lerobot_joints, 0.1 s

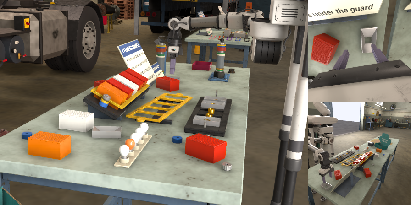R joints 86 103 -99 84 -75 82 -12, 654 -409 65, 1 1 -100, 13 -99 -1, 68. Torso joints 627. Base. Camera 303 1583 427, 21 -95 -25, -97 -22 4
{"j1.pos": 86.4, "j2.pos": 103.2, "j3.pos": -98.7, "j4.pos": 83.7, "j5.pos": -75.2, "j6.pos": 82.3, "j7.pos": -11.9, "grip.pos": 62, "t1.pos": 626.5, "forward.pos": 0.0, "left.pos": 0.0, "turn_left.pos": 0.0}

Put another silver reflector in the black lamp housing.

{"j1.pos": 84.0, "j2.pos": 102.3, "j3.pos": -100.1, "j4.pos": 77.3, "j5.pos": -75.3, "j6.pos": 82.8, "j7.pos": -9.5, "grip.pos": 62, "t1.pos": 626.6, "forward.pos": -0.2, "left.pos": -0.1, "turn_left.pos": 0.0}
